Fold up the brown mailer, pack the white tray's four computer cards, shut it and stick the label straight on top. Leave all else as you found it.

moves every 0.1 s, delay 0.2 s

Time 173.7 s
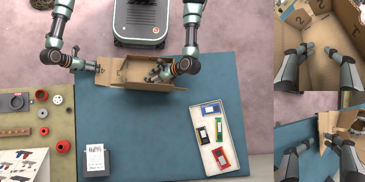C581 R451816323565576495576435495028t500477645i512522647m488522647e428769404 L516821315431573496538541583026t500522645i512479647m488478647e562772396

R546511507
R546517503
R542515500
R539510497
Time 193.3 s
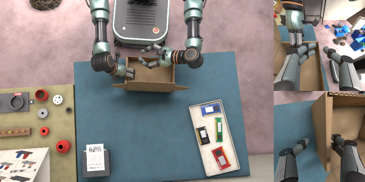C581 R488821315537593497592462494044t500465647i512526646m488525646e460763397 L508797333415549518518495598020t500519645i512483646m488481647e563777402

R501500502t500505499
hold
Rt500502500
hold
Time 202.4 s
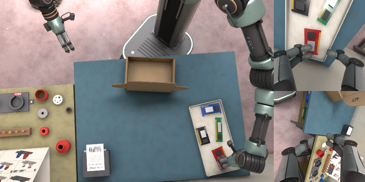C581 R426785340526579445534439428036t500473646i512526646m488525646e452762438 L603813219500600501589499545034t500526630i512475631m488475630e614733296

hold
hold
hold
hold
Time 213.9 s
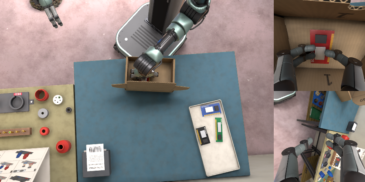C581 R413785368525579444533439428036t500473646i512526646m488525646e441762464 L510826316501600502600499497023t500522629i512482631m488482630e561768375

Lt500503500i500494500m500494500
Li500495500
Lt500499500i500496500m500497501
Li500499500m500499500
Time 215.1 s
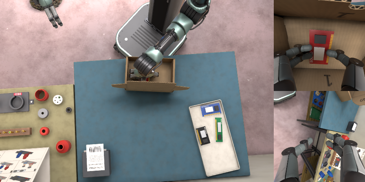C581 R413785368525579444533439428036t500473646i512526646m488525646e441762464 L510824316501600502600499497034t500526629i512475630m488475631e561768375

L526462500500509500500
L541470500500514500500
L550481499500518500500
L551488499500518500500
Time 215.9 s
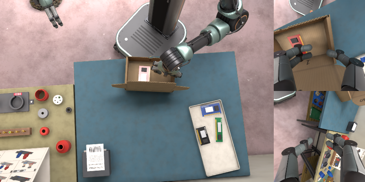C581 R413785368525579444533439428036t500473646i512526646m488525646e441762464 L539805316501600501592499461034t500526629i512475630m488475631e603755360

L533500499500512500500
L531503498500511500500
L529505498500511501500
L528508497500511501500
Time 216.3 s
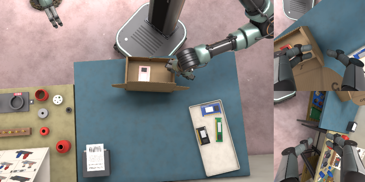C581 R413785368525579444533439428036t500473646i512526646m488525646e441762464 L554806315501600501583500444034t500526629i512475630m488475631e623729345

L530518495500514500500
L532527491500517500500
L532528482500519501500
L529521473500519501500
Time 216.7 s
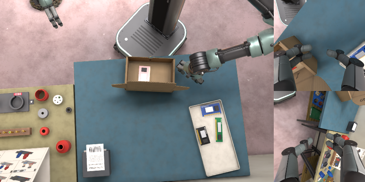C581 R413785368525579444533439428036t500473646i512526646m488525646e441762463 L564813313501600501572500430034t500526629i512475630m488475631e626710334

L524512461499520500500
L519505454499519500500
L520501451499520500500
L523500453499520500500
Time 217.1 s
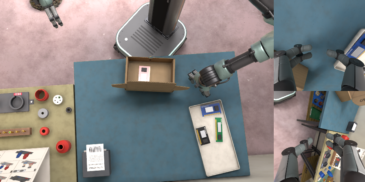C581 R413785368525579444533439428036t500473646i512526646m488525646e441762464 L575819298500600501550500413034t500526629i512475630m488475631e626711333

L526499454499520500500
L527500458500519500500
L517500475500512500500
L506499491
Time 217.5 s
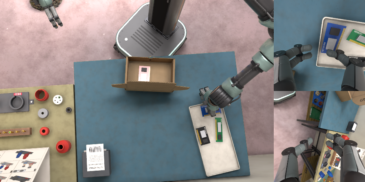C581 R413785368525579444533439428036t500473646i512526646m488525646e441762464 L587820277500600501522501402034t500526629i512475630m488475631e623716332

L500498500499501500500
L500498502
hold
L501500502m500501499
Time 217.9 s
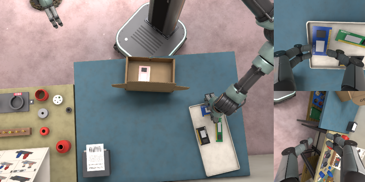C581 R413785368525579444533439428036t500473646i512526646m488525646e441762464 L587820276500600501520501402034t500526629i512475630m488475631e623717332

L504506500499501503500t500498500i500502500m500502499
L508513499499502505500t500501500i500500501m500501500
L507515500t500498500i500501500m500502500
L502512501t500500501m500501500
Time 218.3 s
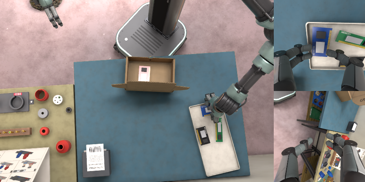C581 R413785368525579444533439428036t500473646i512526646m488525646e441762464 L589823276496600500519501402032t500525629i512476631m488476630e623719333

L500507501t500499500
Lm500499500
L500503501499500500500i500499502m500499501
Li500498502
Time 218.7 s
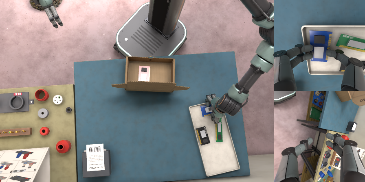C581 R413785368525579444533439428036t500473646i512526646m488525646e441762463 L589825276496600500518501402030t500524629i512478629m488477630e621724335

hold
Lt500496500i500502502m500503501
Lt500495500i500503502m500504501
Li500503501m500504501
Lt500497500i500504501m500504500
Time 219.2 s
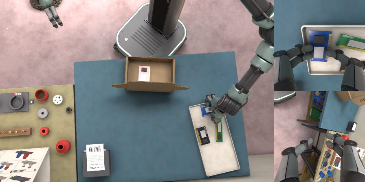C581 R413785368525579444533439428036t500473646i512526646m488525646e441762463 L589825276495600500518501402027t500523629i512478629m488478630e621724335

Lt500498500m500504500
Lt500497500i500503501m500504500
Lt500502500i500500501m500500501
Lt500500499m500501500
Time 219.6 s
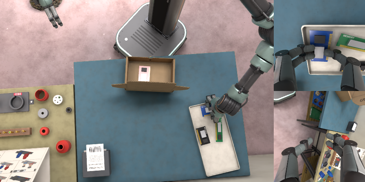C581 R413785368525579444533439428036t500473646i512526646m488525646e441762463 L589825276495600500518501402019t500519630i512483630m488483630e621724335

Lt500498498i500501500m500502499
hold
Lt500497499i500502500m500502499
hold
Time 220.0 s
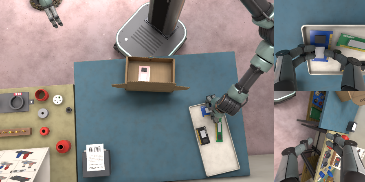C581 R413785368525579444533439428036t500473646i512526646m488525646e441762463 L589825276495600500518501402019t500519629i512483629m488483630e621724335

hold
L501494501t500497499m500503499
L500485502499499500500t500496499m500504499
L495481508499494500500t500495498i500503499
L489483517500489500500i500504499m500505498
L483489525500484501500
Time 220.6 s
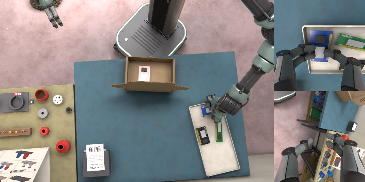C581 R414785368525579445534439428036t500473646i512526646m488525646e441762463 L588821276495600499521500402018t500519629i512483630m488483631e624715332

L481495527500482501500
L481498528501481501500
L481499528501480500500
L483499528500481500500
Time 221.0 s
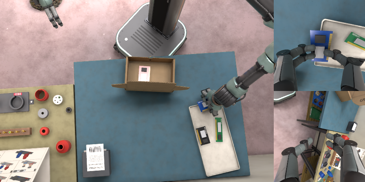C581 R413785368525579444533439428036t500473646i512526646m488525646e441762464 L581819286495600498544500410018t500519629i512483630m488483631e624704327

L484499530500480501500
L487498531501480501500
L488498532501480500500
L489497532500481500500
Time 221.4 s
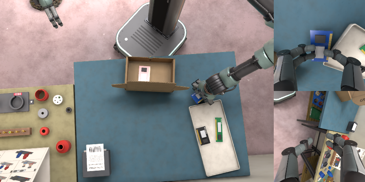C581 R413785368525579444534439428036t500473646i512526646m488525646e441762464 L575819296495600497564501424018t500519629i512483630m488483631e624702327

L489496531500480500500
L488493526500480500500
L484488521501480501500
L482482514501481501500
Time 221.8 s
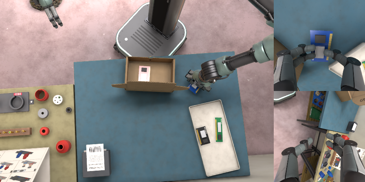C581 R413785368525579444533439428036t500473646i512526646m488525646e441762464 L570818309496600496583501444018t500519629i512483630m488483631e626704329

L479478509501480500500
L477476507500480500500
L477477506500481500500
L481484504500487500500
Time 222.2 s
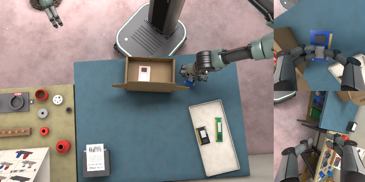C581 R413785368525579445533439428036t500473646i512526646m488525646e441762463 L561810314497600496596502473018t500519629i512483630m488483631e623700325

L483491504500491501500
L484495504500495500500
L483496503500496500500
L482497502500496500500
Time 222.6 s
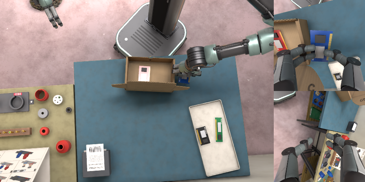C581 R414785368525579444534439428036t500473646i512526646m488525646e441762464 L553805315497600496599502487018t500519629i512483630m488483631e626719339

L481498501499496500500
L475499502500496500500
L471499503500496500500
L468501503500496500500
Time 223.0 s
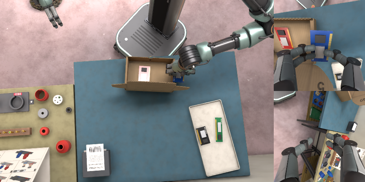C581 R413785368525579445533439428036t500473646i512526646m488525646e441762463 L545805315497600495600502493018t500519629i512483630m488483631e617741353

L464506502
L459510502
L464519502
L478531502
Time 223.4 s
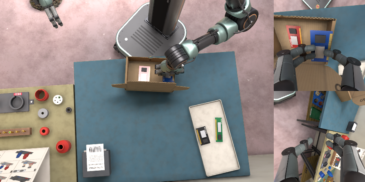C581 R413785368525579445533439428036t500473646i512526646m488525646e441762463 L530807315498600496600502496018t500519630i512483630m488483631e592762368

L491537501i500505497m500505498
L499536501
L502527501
L502518501
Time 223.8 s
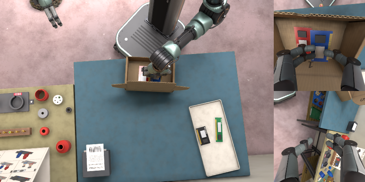C581 R413785368525579444533439428036t500473646i512526646m488525646e441762464 L523819316498600496600502496018t500519630i512483630m488484631e580766376

L500509500
L500503500
hold
hold
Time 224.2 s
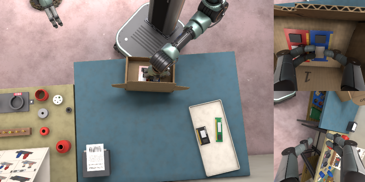C581 R413785368525579444533439428036t500473646i512526646m488525646e441762464 L524826316498600495600502496018t500519629i512484630m488484631e579766376

Li500504498m500504499
L501501501t500497499i500502499m500502499
L501502501t500501500i500499500m500499500
Lt500502500i500498500m500498500
Lt500503500i500497500m500497500
Lt500505500i500496500m500496500
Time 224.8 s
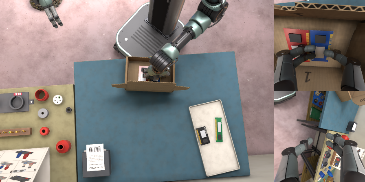C581 R413785368525579444533439428036t500473646i512526646m488525646e441762464 L524826316498600495600502496019t500519629i512483629m488483630e579766377

Lt500505500i500495500m500494500
Lt500503500i500496501
hold
L501496500
